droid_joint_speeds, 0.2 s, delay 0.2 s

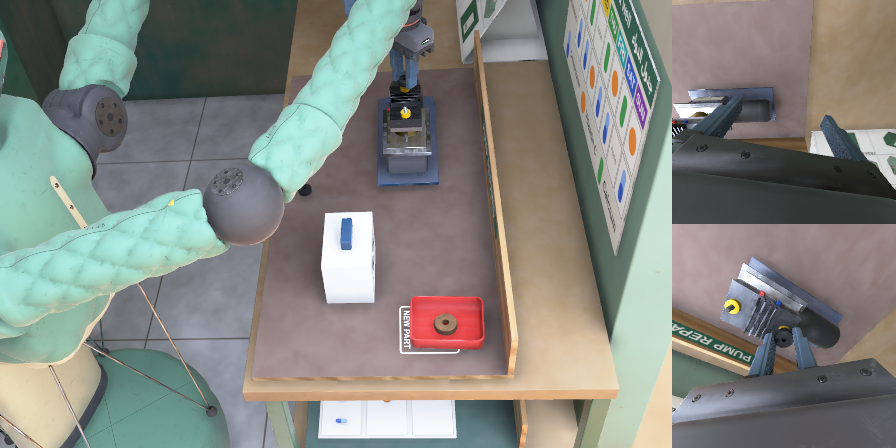R joints 106 -19 -81 60 -78 100 -157, 664 460 192, 0 0 -100, -85 52 0, 25. L joints 16 113 -1 111 117 -96 19, 534 619 237, 0 0 -100, 0 100 0, 110. Torso joints 474. Camera 1005 -724 1125, -27 62 -73, 95 31 -9

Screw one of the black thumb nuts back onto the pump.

[0.08, 0.00, -0.12, 0.01, 0.10, -0.07, 2.06, 1.00, 0.00, 0.00, 0.00, 0.00, 0.00, 0.00, 0.00, 0.00, 0.000]
